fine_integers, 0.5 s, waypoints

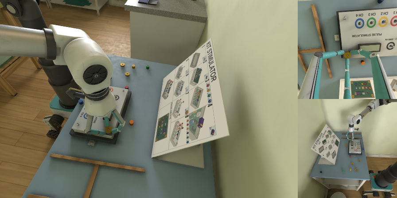R 483 -407 63, 0 0 -100, 56 83 0, 24, tips 0 -19 199, 15 9 199, -16 8 200. Base. Camera 627 -631 557, -4 62 -78, 98 16 8
48305,-40650,6282,-9127,-30014,-39,2379,0,-1885,19915,1521,886,19897,-1642,835,19973,0,0,0

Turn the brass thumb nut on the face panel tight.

48305,-40650,6082,-7008,-30565,-45,354,0,-352,19392,-340,-365,19150,547,-212,19085,-3,69,2
